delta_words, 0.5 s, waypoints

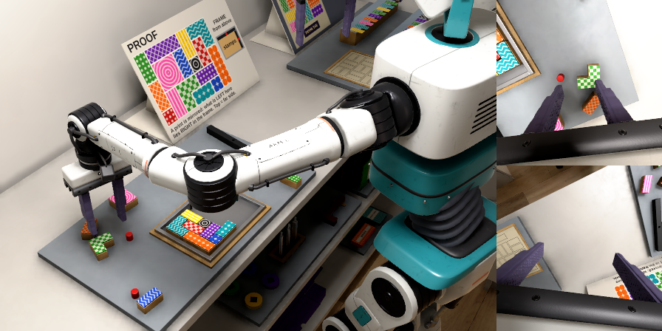R 196 729 1432, -1 100 1, -92 -1 -38, 128. L -309 903 913, -2 100 -1, -79 -2 -61, 59. Base. Camera 992, 0 63 77, 100 0 0

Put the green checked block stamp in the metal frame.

R right 0 tipaway 0 L left 23 down 12 near 8 tipaway 1 cw 3 tipright 1 B500500500
